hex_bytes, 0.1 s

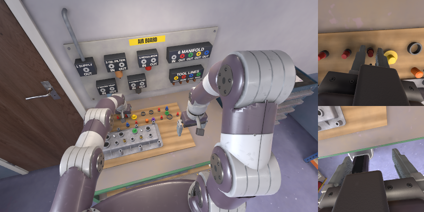R 142 598 361, 0 100 0, 97 0 23, 94. L -220 809 608, 0 96 27, 100 -1 2, 27. Base. Camera 849, 0 76 65, 100 0 0

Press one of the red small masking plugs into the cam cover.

800800800800800800000803805801800800800FD3800800800
